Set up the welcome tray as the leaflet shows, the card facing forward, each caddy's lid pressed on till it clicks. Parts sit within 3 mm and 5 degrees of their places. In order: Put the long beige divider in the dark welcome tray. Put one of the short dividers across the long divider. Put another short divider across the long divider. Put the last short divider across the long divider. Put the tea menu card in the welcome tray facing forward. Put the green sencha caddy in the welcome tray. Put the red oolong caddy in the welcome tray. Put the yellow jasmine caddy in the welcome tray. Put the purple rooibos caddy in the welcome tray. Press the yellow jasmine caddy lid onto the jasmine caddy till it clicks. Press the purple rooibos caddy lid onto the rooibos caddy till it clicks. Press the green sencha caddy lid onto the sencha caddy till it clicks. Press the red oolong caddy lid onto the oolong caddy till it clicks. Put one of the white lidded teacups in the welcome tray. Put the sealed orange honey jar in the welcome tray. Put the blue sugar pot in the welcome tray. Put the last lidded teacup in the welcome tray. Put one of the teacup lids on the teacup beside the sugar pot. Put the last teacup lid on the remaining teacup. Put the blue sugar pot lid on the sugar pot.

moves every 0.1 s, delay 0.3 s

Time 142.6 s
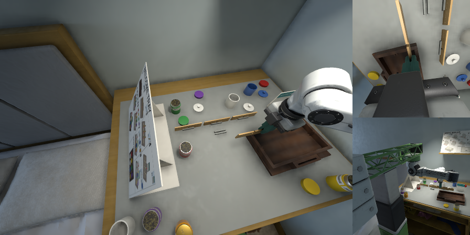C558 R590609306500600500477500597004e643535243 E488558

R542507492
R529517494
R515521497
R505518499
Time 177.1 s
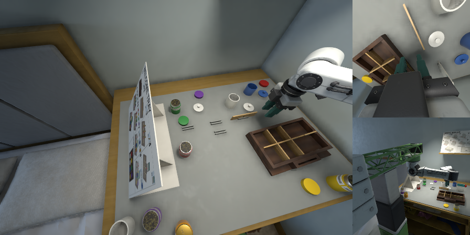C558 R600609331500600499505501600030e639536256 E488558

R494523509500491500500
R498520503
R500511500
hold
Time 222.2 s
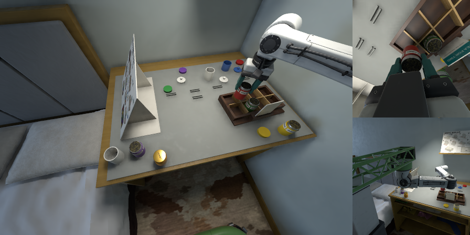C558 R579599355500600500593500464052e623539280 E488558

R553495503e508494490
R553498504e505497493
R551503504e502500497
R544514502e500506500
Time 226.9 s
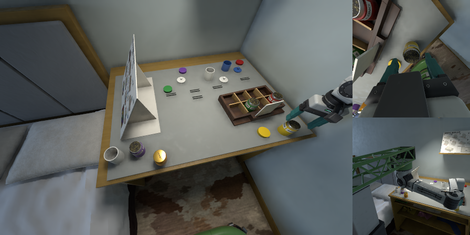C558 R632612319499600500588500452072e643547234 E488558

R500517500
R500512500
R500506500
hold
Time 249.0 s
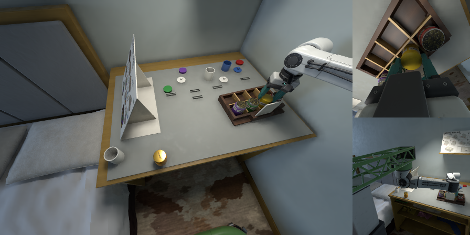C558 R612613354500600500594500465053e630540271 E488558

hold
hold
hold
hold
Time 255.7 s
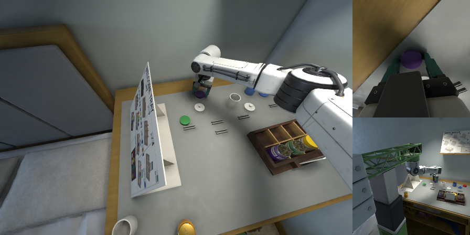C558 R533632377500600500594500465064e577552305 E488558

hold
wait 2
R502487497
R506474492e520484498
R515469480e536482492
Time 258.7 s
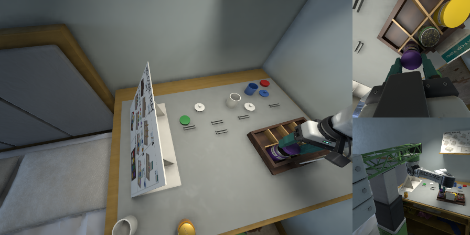C558 R603607288500600500594500465053e646532215 E488558

hold
hold
hold
R500500501
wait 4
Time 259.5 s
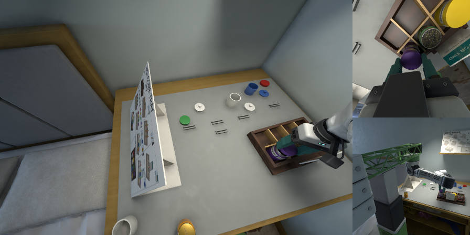C558 R603609288500600500594500465053e646535215 E488558

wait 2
R500503499
R500507498
R500508499
R500507500
R500506500
R500507499
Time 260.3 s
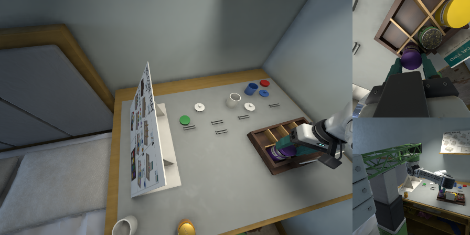C558 R603610288500600500594500465053e646536215 E488558

R500509499
R500508500
R500507500
R500508500
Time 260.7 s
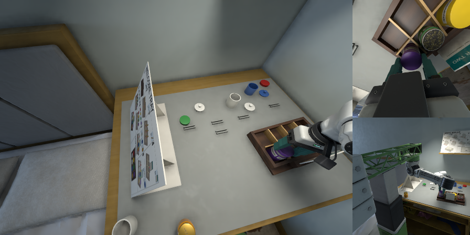C558 R603613288500600500594500465053e646538215 E488558

R500508500
hold
R500502500
R500498500
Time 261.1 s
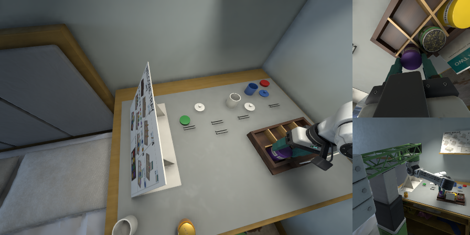C558 R603614288500600500594500465053e646539215 E488558

R500495500
R500494501
R501496500
R501498500
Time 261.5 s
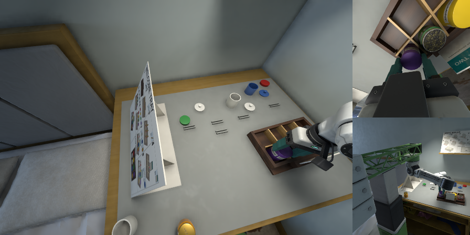C558 R603614288500600500594500465053e646539215 E488558

hold
hold
R500501499
R500503498
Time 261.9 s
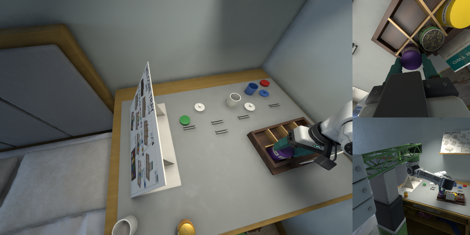C558 R604613288500600500594500465053e646538215 E488558

R500503498
R500503499500500500510
R500502500500500500509
hold
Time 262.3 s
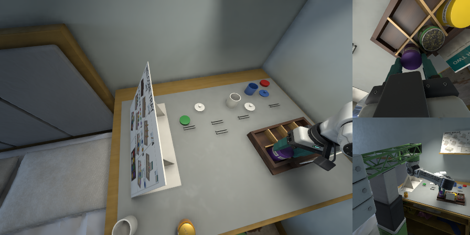C558 R604614287500600500594500465053e646538214 E488558

hold
hold
hold
hold
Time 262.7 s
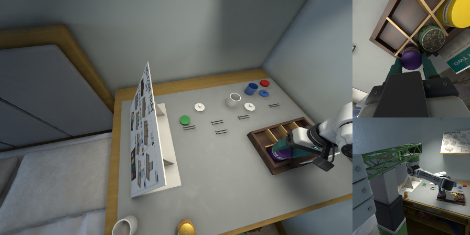C558 R604614287500600500594500465054e646539214 E488558

hold
R496487501
R490475504500498500510e502482511
R475478512500496500500e502488527
R460489520500494500500e499500546
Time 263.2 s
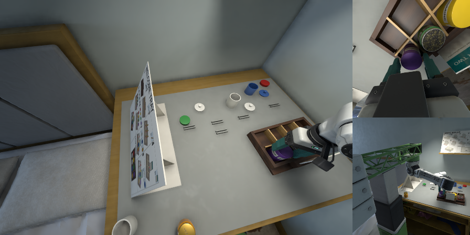C558 R603614287500600500594500465062e646539214 E488558

R452498523500492500500e496506555
R451502523500492500500
R451504524500492500500
R451504524500492500500
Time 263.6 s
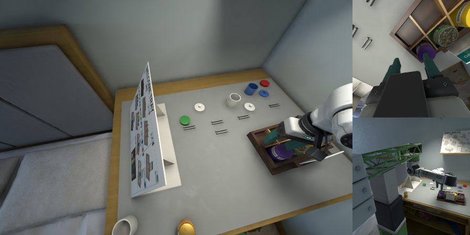C558 R591606293500600500596500471063e646535225 E488558

R451503523500492501500
R452503523500492501500
R452504524500492500500e471506553
R451504524501492500500
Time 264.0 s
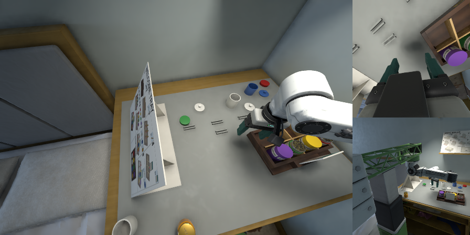C558 R569608303500600500599500483072e640540251 E488558

R451503523501492500500
R451503523500492500500
R451504523500492501500
R452504524501492501500e459502536
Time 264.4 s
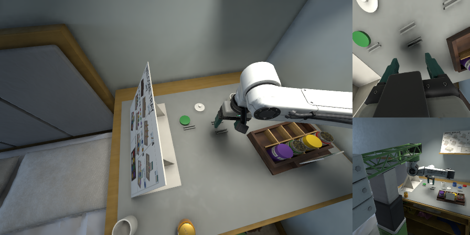C558 R548610313500600500600500495072e627543274 E488558

R452505523501492500500
R453508523500492500500
R459516520500494501500
R468523516501495501500
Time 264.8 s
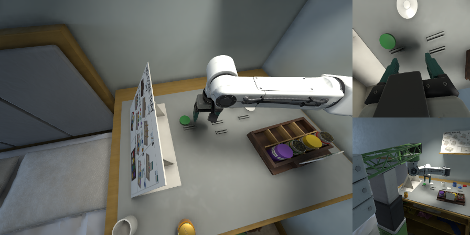C558 R527612323500600500600500507072e610545291 E488558

R482525509501497500500
R494521503e492509501
R500512500
hold
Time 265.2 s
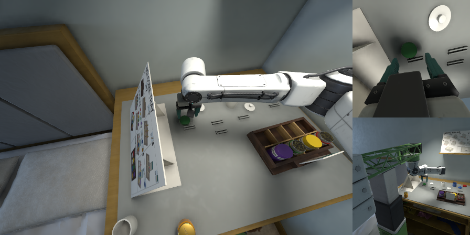C558 R510619331500600500599500516072e592549301 E488558

hold
hold
R500509500
R499518499500500500468
R499520499
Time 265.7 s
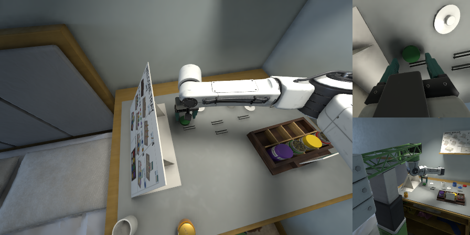C558 R510624331500600500599500516072e590552301 E488558

R500515500
R500509500
hold
hold
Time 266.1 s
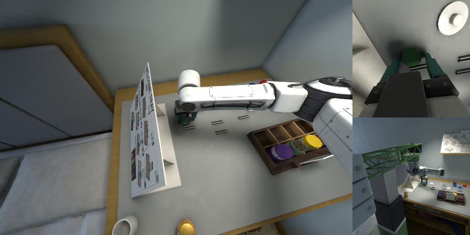C558 R510630331500600500599500516072e589556300 E488558

hold
R504486498e506490501
R510473496500501500500e514484499
R525469492500503500500e528483492
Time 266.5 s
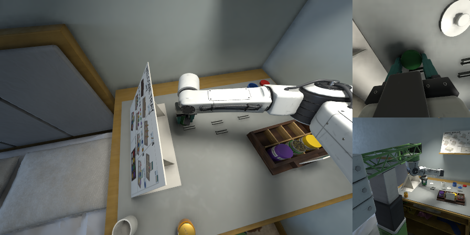C558 R510632331500600500599500516054e588557300 E488558

R539473486500505500500e540485483
R548479483500507500500e546488475
R551485482499507500500e545491470
R552488481499507500500e543490467
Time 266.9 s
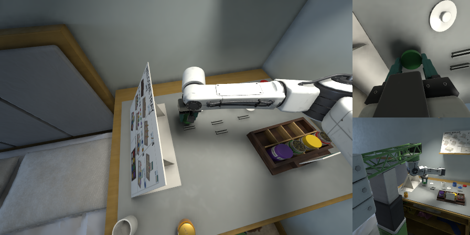C558 R515623329500600500599500514054e595552299 E488558

R552489481499507500500e541490464
R551489481500507499500e539490461
R551489481500507499500e537488458
R552489482499507500500e534488455
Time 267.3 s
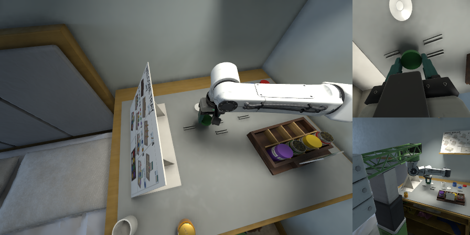C558 R536616322499600500600501504054e615547286 E488558

R552489482499507500500e531487453
R551489481500507500500e528487450
R551489481500507500500e524486449
R552489481499507500500e520485449
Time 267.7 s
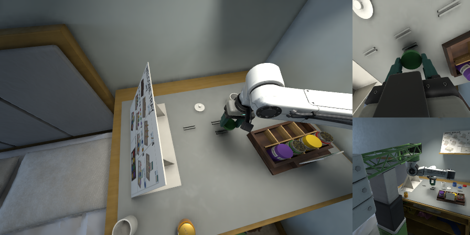C558 R559611314499600500600501494054e631543268 E488558

R552489482499507499500e517484449
R551489482500507499500e512485451
R551489482500507500500e509486450
R552490481500507500500e505487453
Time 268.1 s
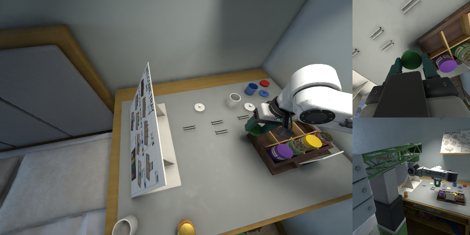C558 R581607306499600500599501483054e642537246 E488558

R552492482500507500500e502487458
R547501483500507500500
R540511485500506499500
R524518491
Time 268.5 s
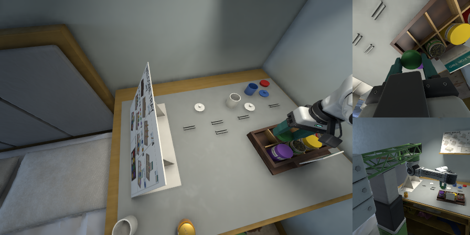C558 R604602298499600500596501473054e646531224 E488558

R509519497
R501512499500501500500
R500504500
R500500500500500500500
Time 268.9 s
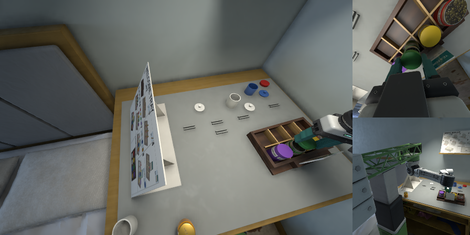C558 R620606293500600500594501465054e646531212 E488558

hold
hold
hold
hold
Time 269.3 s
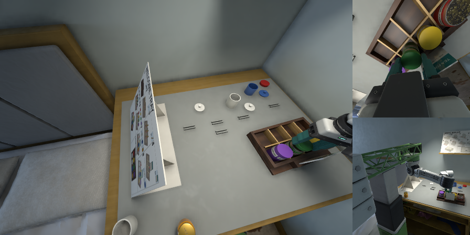C558 R621609293500600500594501465054e646533212 E488558

hold
R500503500
R499507500
R499508500
R500507500
R500507500
R500507500
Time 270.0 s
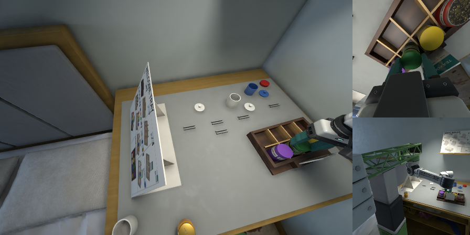C558 R620611293500600500594500465054e646534212 E488558

R500508500
R500507500
R500508499
R500509500
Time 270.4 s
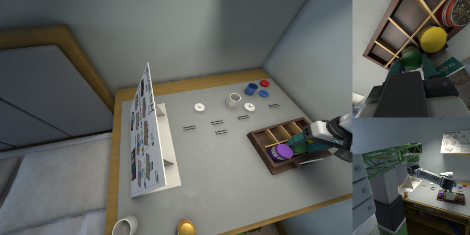C558 R620614293500600500594500465054e646536212 E488558

R500509500
R500507501
R500503501
R500498501
